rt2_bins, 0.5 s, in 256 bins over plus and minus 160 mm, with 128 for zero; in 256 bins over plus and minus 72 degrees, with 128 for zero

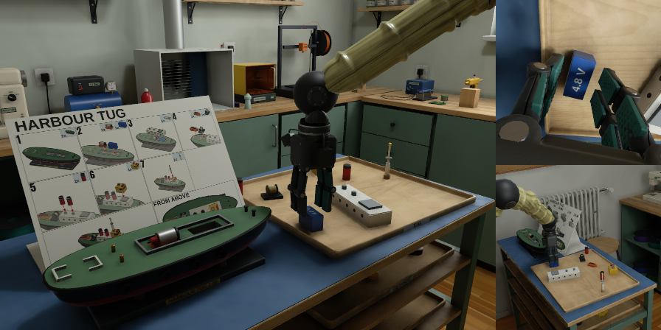R 672 -410 60, 0 0 -100, -59 -81 0, 46. Camera 363 333 407, 50 -80 -31, -85 -53 -1

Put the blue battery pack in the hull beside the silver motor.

0 128 128 117 128 128 128 150
